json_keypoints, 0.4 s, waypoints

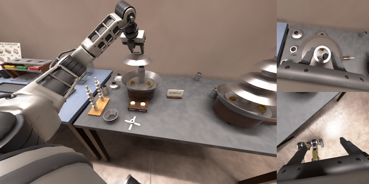R 387 -309 253, 0 0 -100, 0 -100 0, 110. L 601 350 325, 62 15 -77, 23 -97 0, 55. Base. Head 31 38. Camera 114 45 466, 67 41 -61, 52 -85 0
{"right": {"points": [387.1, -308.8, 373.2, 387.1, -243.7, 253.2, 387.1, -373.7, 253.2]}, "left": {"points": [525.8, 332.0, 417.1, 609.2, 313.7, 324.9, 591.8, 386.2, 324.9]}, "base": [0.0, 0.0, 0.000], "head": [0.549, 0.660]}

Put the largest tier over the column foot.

{"right": {"points": [387.0, -308.8, 373.2, 387.0, -243.7, 253.3, 387.0, -373.7, 253.2]}, "left": {"points": [533.6, 307.4, 390.3, 615.8, 293.8, 298.1, 600.7, 356.7, 298.0]}, "base": [0.2, 0.0, 0.000]}
